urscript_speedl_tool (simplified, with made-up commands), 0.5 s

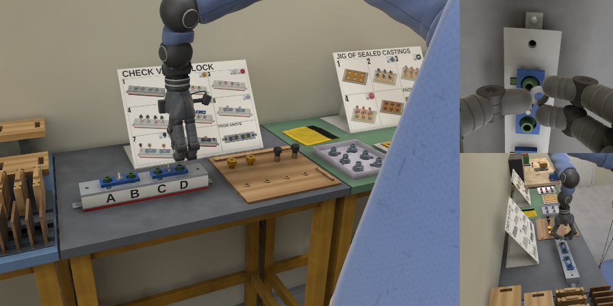R -123 425 972, 0 100 0, 39 0 -92, 5, tips 0 -16 159, 15 14 161, -15 10 160. Camera 520, 0 39 92, 100 0 0

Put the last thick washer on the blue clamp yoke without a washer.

speedl(in_tool([-0.055, -0.017, 0.020, 0.00, 0.00, 0.00]), a=5)
rq_move(255)
set_thumb([0.000, 0.000, 0.000])
set_index([0.000, 0.000, 0.000])
set_middle([0.000, 0.000, 0.000])
